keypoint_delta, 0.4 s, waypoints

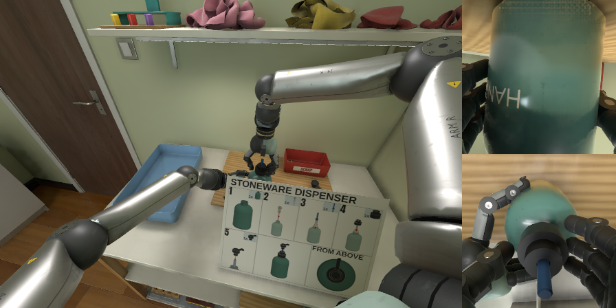R 113 446 486, 1 100 0, 98 -1 -18, 48, tips 0 -33 145, 23 32 146, 0 33 147, -23 31 147. L 116 536 481, 86 43 28, -31 1 95, 87, tips 0 56 145, 23 -49 147, 0 -49 147, -23 -48 146. Base. Head -20 38. Camera 623, 0 62 79, 100 0 0

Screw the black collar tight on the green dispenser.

R501500502532499520467500480t500518495i500490498m500489497r500491498 L500499500504501487496501514t500465497i500520499m500519499r500520498 B500500500 E501500
